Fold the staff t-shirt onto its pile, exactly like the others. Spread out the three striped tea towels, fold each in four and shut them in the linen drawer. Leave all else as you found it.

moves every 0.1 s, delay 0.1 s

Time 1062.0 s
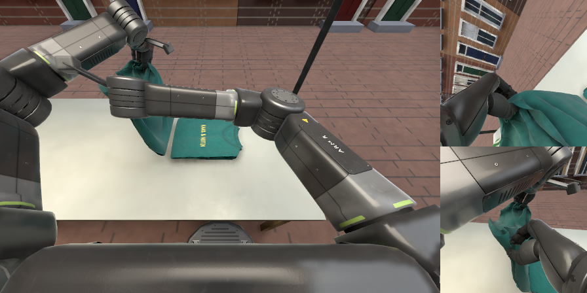C554 R424574343434573517511487599002t515536624i519555624m505551627r487547622l473586610e530558314 L424574401458590514495513401001t516466625i523449626m502450627r487452623l472451609e400542304 E500554

R497498498 L497498499 B500495500
R497498498 L497498499 B500496500
hold
R499499499 L499498499 B500499500
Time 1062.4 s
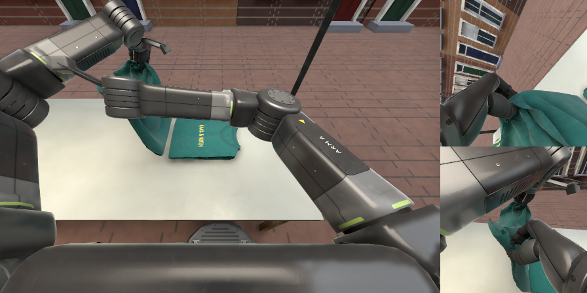C554 R422574343434573517511487599002t515536624i519555624m505551627r487547622l473586610e528558313 L421574401458590514495512401001t516466625i523449626m502450627r487452623l472451609e399542304 E500554

hold
hold
hold
hold
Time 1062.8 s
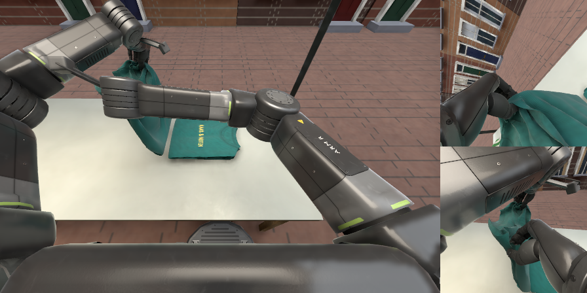C554 R421574343434573517511487599002t515536624i519555624m505551627r487547622l473586610e528558313 L421574401459590514495513401001t516466625i523449626m502450627r487452623l472451609e399542304 E500554

hold
hold
hold
hold
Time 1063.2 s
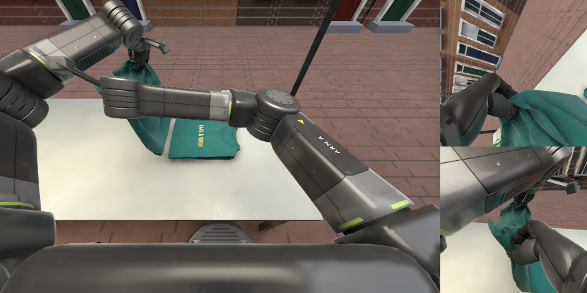C554 R421574343434573517511487598002t515536624i519555624m505551627r487547622l473586610e528558313 L421574401458590514495513401001t516466625i523449626m502450627r487452623l472451609e399542304 E500554

hold
hold
hold
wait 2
R506501502e505495502 L504501502
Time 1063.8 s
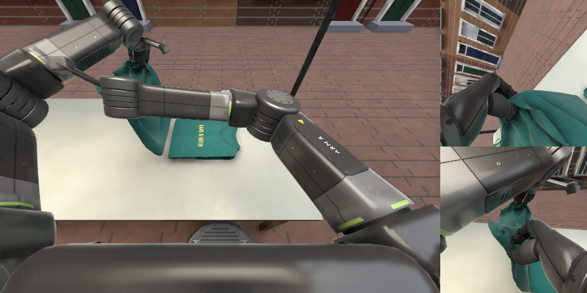C554 R421574343434573517511487598002t515536624i519555624m505551627r487547622l473586610e528558313 L421574401458590514495513401001t516466625i523449626m502450627r487452623l472451609e399542304 E500554

R511504505e510490504 L508504505
R515508507e516487506 L512508507
R515511507e515490505 L513510507
R512514505e511498503 L509514505
